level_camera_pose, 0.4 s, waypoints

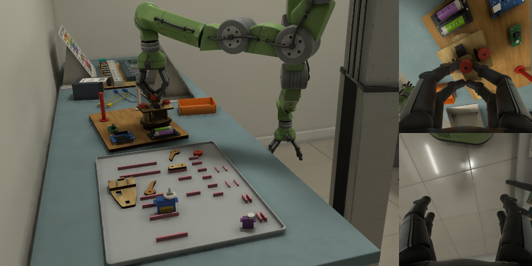R 362 794 1721, 0 100 0, -100 0 -6, 126, tips 18 -74 147, 18 74 147, -18 74 147, -18 -74 147. L -163 367 1340, 1 100 9, -100 0 7, 19, tips 19 18 147, 18 -18 146, -18 -7 143, -18 8 143. Base. Camera 1314, -1 36 93, 100 3 0
R590699680500600500400500494126t500500500i500500500m500500500r500500500 L459592585501600509400500507019t500500500i500500500m500500500r500500500 B500500500

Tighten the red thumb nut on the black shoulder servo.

L461592585505600508412500548004t499491497i502509497r500499500
